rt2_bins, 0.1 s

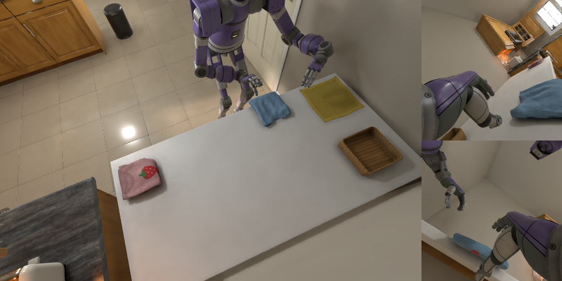R 356 6 817, 98 -1 -21, 21 0 98, 96, tips 17 -12 123, 21 106 124, 4 107 125, -13 107 121. L 518 188 932, 38 -55 -74, -42 61 -67, 48, tips 15 -15 125, 21 -78 125, 4 -78 125, -12 -79 122. Base. Camera 1088 -532 1833, -46 11 -88, 39 92 -9

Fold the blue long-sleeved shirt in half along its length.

0 129 128 128 128 128 128 0 128 129 128 128 127 129 128 128 128 128 127 128 128 128 128 128 128 128 128 128 128 128 128 128 128 128 128 128 128 128 128 128 128 128
